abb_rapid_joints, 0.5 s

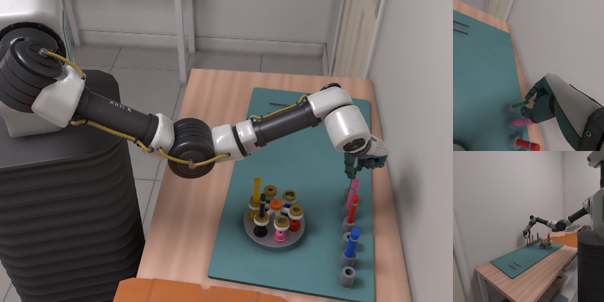R joints 52 8 61 25 -80 -32, 669 -243 130, 0 0 -100, 86 50 0, 8, tips 15 30 124, 15 63 125, 6 43 74, -10 40 66, -22 39 60. Torso joints 364. Base. Camera 191 -969 970, 16 70 -69, 97 -23 0
MoveAbsJ [51.6,7.5,60.7,25.1,-79.6,-32.3], vmax, fine, tool0;
g_MoveTo 7.6;
Set_thumb [15.3,30.5,124.3];
Set_index [15.4,62.8,125.5];
Set_middle [6.5,43.4,74.4];
Set_ring [-10.0,40.0,65.9];
Set_little [-21.6,38.8,59.7];
Set_torso [363.6];
Set_base [0.0,0.0,0.0];

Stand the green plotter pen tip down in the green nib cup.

MoveAbsJ [51.3,7.5,60.7,25.1,-79.2,-32.4], vmax, fine, tool0;
g_MoveTo 0.0;
Set_thumb [15.4,36.6,124.3];
Set_index [16.3,56.0,125.3];
Set_middle [6.4,43.5,74.6];
Set_ring [-10.1,39.9,65.8];
Set_little [-21.4,38.7,59.7];
